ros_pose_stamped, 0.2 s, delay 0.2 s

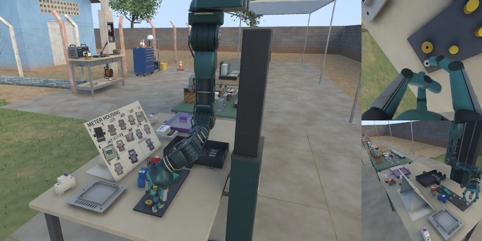R 186 289 52, 26 13 -96, -85 -44 -29, 38, tips 0 30 106, 22 13 152, -22 13 152. Base. Camera -185 959 646, 34 -88 -34, -93 -36 0
pose: {position: {x: 0.1857, y: 0.2893, z: 0.0519}, orientation: {x: -0.844, y: 0.516, z: -0.078, w: 0.127}}
gripper: {position: 0.0375}
thumb: {thumb_x: 0.0000, thumb_y: 0.0295, thumb_z: 0.1063}
index: {index_x: 0.0224, index_y: 0.0129, index_z: 0.1524}
middle: {middle_x: -0.0224, middle_y: 0.0129, middle_z: 0.1523}
base: {forward: 0.0000, left: 0.0000, turn_left: 0.000}

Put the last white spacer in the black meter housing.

pose: {position: {x: 0.1857, y: 0.2891, z: 0.0457}, orientation: {x: -0.844, y: 0.515, z: -0.078, w: 0.127}}
thumb: {thumb_x: 0.0000, thumb_y: 0.0294, thumb_z: 0.1064}
index: {index_x: 0.0221, index_y: 0.0131, index_z: 0.1523}
middle: {middle_x: -0.0222, middle_y: 0.0131, middle_z: 0.1524}
base: {forward: -0.0001, left: 0.0000, turn_left: 0.000}
